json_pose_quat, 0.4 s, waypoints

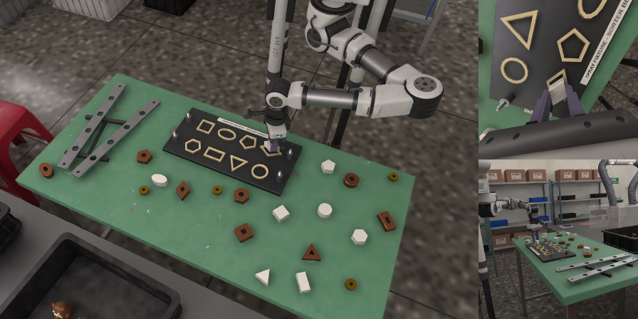R 511 -115 54, 0 0 -100, -95 -32 0, 29. Base. Camera 1272 -88 1023, -57 -10 -81, -18 98 0
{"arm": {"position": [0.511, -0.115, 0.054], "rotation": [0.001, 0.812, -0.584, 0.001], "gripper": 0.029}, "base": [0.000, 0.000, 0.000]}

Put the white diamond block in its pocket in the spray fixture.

{"arm": {"position": [0.512, -0.117, 0.045], "rotation": [0.001, 0.815, -0.579, 0.001], "gripper": 0.000}}
